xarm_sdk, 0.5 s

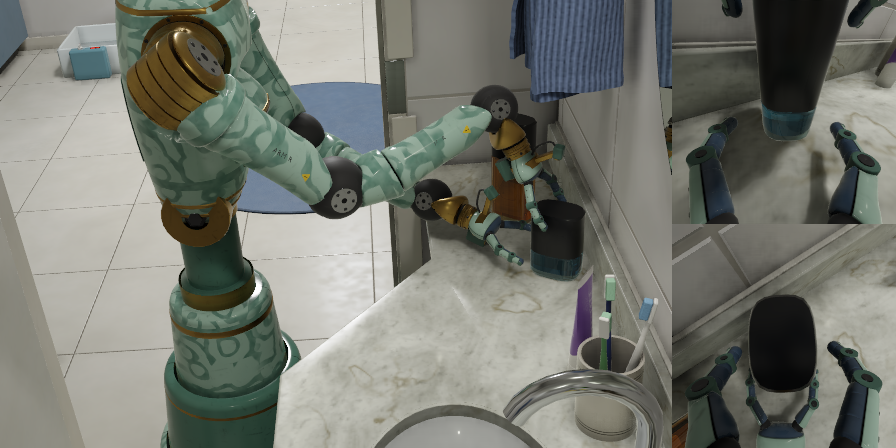R 519 -71 102, 45 -26 -85, -50 -86 0, 69, tips 0 -40 96, 0 40 97. L 493 -48 29, 81 -55 -22, -56 -83 0, 74, tips 0 43 97, 0 -42 97. Camera 279 -1229 795, -5 86 -51, 100 1 -9
right.set_servo_cartesian([519.4, -70.9, 101.6, -179.7, -31.3, -30.3])
right.set_gripper_position(700)
right.move_thumb(0.0, -39.7, 96.5)
right.move_index(0.0, 39.7, 96.7)
left.set_servo_cartesian([492.6, -47.9, 29.2, 179.7, -77.2, -33.8])
left.set_gripper_position(757)
left.move_thumb(0.0, 43.0, 96.8)
left.move_index(0.0, -42.0, 96.9)

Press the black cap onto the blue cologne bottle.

right.set_servo_cartesian([456.1, -77.1, 145.0, -179.8, -31.3, -30.3])
right.set_gripper_position(698)
right.move_thumb(0.0, -39.3, 96.7)
right.move_index(0.0, 39.4, 96.9)
left.set_servo_cartesian([452.2, -20.0, 45.9, 180.1, -77.3, -34.2])
left.set_gripper_position(761)
left.move_index(0.0, -42.4, 96.8)
